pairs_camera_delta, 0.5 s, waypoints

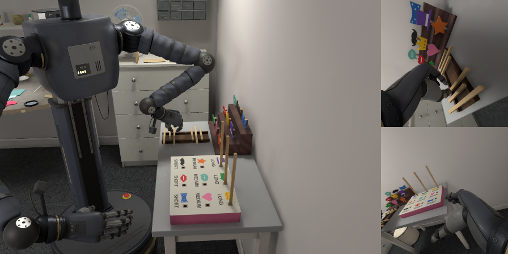R -224 235 844, 30 2 95, 95 5 -30, 96, tips 15 -12 123, 21 106 124, 4 106 125, -13 107 122, -28 104 102. L -75 15 1430, -2 47 88, -100 3 -4, 2, tips 15 -34 125, 16 -60 126, 6 -44 74, -10 -40 66, -21 -39 60. Base. Camera 719, -1 -89 -46

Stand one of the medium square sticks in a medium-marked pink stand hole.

R: position x=+0 y=-1 z=+0 | L: position x=+1 y=+21 z=+12 rotation rx=+0.4 ry=+0.4 rz=+0.2 grip=+1 thumb thumb_x=+0 thumb_y=+0 thumb_z=+0 index index_x=+0 index_y=+0 index_z=+0 middle middle_x=+0 middle_y=+0 middle_z=+0 ring ring_x=+0 ring_y=+0 ring_z=+0 little little_x=+0 little_y=+0 little_z=+0
